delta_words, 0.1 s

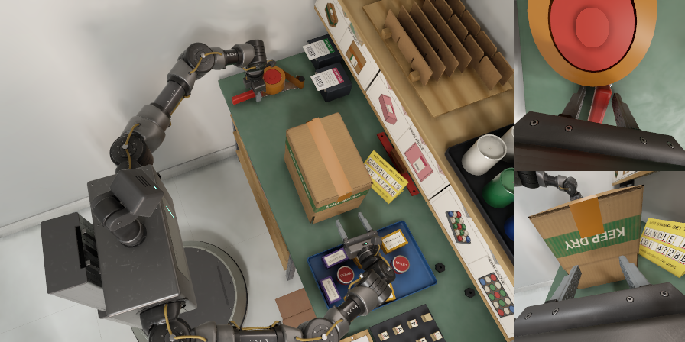R 272 1398 434, -31 24 92, 95 0 32, 70. L -43 1514 1017, 0 100 0, 40 0 -92, 48. Base. Camera 1535, -2 91 40, 100 3 0

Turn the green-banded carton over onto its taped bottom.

R left 2 up 1 near 1 L left 1 up 1 near 1 B500500500
